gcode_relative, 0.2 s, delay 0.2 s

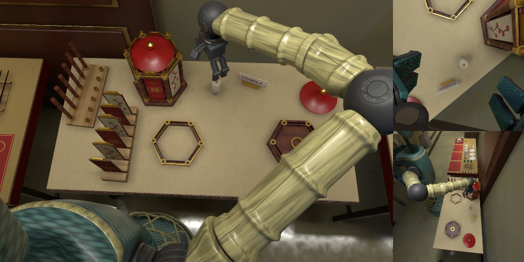R 734 -182 334, 2 0 -100, 80 59 1, 112. Base. Camera 156 -255 1252, 33 8 -94, 19 -98 -1

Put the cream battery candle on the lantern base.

G91 G1 X18.1 Y-5.2 Z-0.1 A0.4 B0.5 C-10.6 S111.9
